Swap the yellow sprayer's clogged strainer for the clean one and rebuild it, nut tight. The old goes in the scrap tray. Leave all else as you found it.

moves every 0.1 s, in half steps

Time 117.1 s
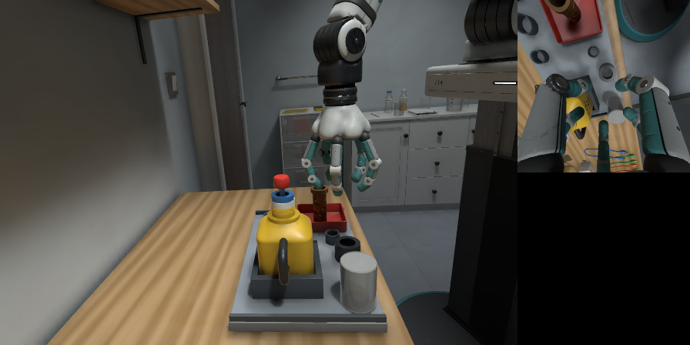C518 R537553389500600500530500405068t500458646i540487646m524534646r475534646l461487646e594412423

R513534506500464500500
R511536505500464500500
R510536507500462500500
R509538504499462502500
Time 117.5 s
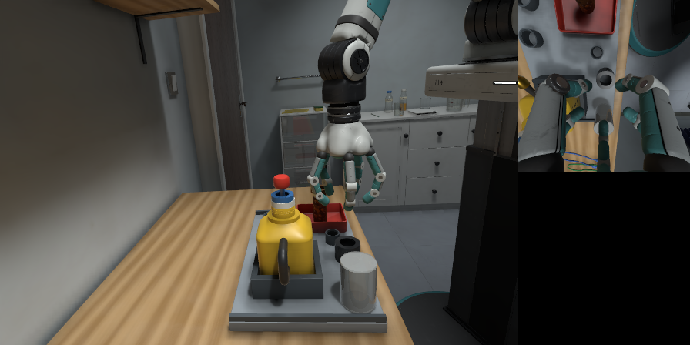C518 R539561390501600500555500417068t500458646i540487646m524534646r475534646l461487646e591416421

R509540504499462502500
R507540504500462500500
R504542504500464500500
R504544504500464500500
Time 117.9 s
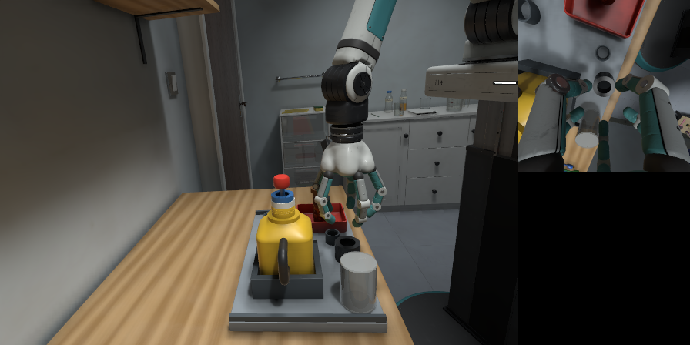C518 R540570390500600500576500435068t500458646i540487646m524534646r475534646l461487646e587421418

R503544504499466502500
R504538502499474502500
R504530502500484500500
R504516502500492500500
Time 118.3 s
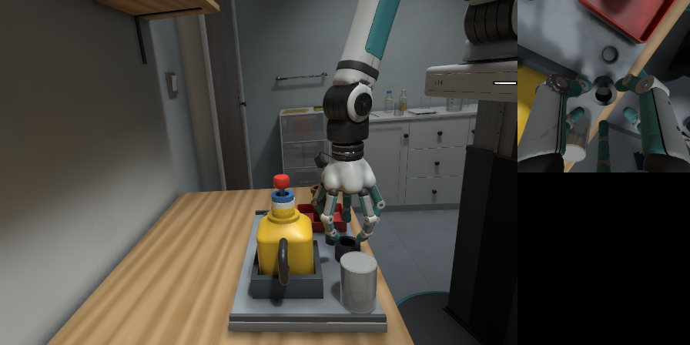C518 R540578391500600500586500448068t500458646i540487646m524534646r475534646l461487646e584426416

R501506503500496500500
hold
hold
hold
R501520503
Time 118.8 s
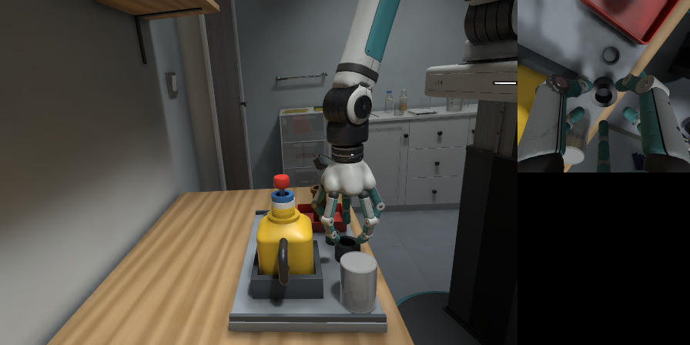C518 R540579391500600501587500450068t500458646i540487646m524534646r475534646l461487646e583427416

R501540503
R503548504
R501540503
R502524501
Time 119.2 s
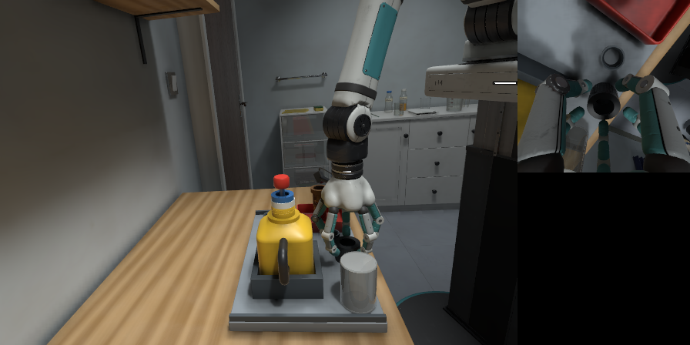C518 R540588391500600501586500450068t500458646i540487646m524534646r475534646l461487646e579434413

R504508502
R503500504
hold
hold
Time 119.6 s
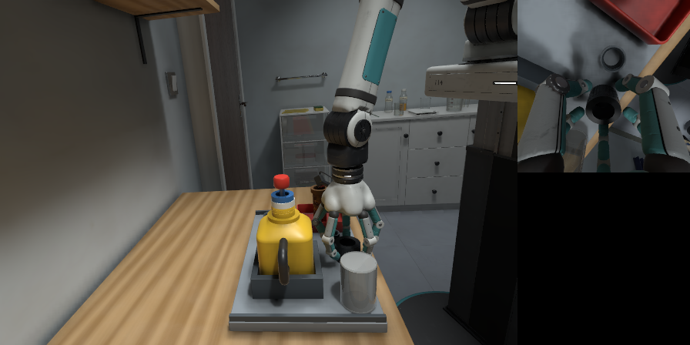C518 R540589391500600501586500450068t500458646i540487646m524534646r475534646l461487646e579435413

hold
R502498501499498502500t500503500i497501500m499498500r502498500l502501500
R502498501499496502500t500506500i494502500m497495500r504495500l506502500
R502498501500496500500t500509500i491503500m495492500r506492500l509503500
Rt500510500i490504500m494491500r506491500l510503500
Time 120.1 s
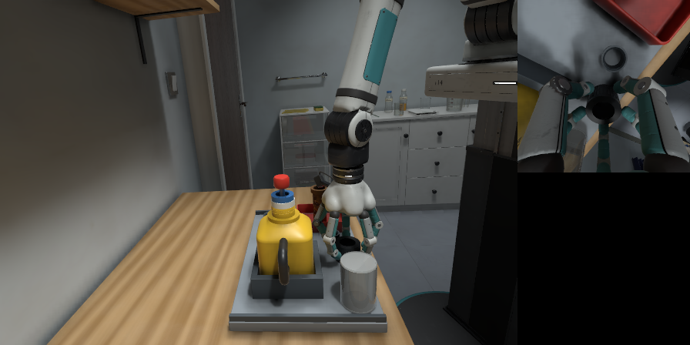C518 R540589391500600500587500451057t500464646i535489646m522530646r478530646l465489646e579435413

Rt500503500i495502499m497496499r503496499l504501499
R501498503t500512495i483506493m490486493r510486493l516505493
Rt500521489i471509483m482476484r518475483l529509484
R501496503t500527485i465511477m478470478r522470477l535512478
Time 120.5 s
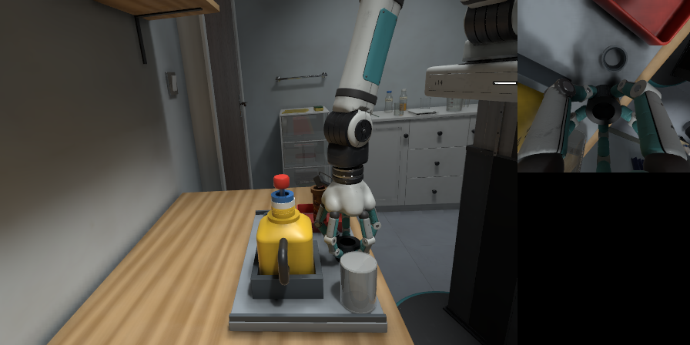C518 R540589391500600501588500452046t500469645i529491646m519525645r481525645l471490645e579435413

R501486503m479471479r522471478
R501472503i466511479
R497446501498494499500t500524487
R492422498498488499500
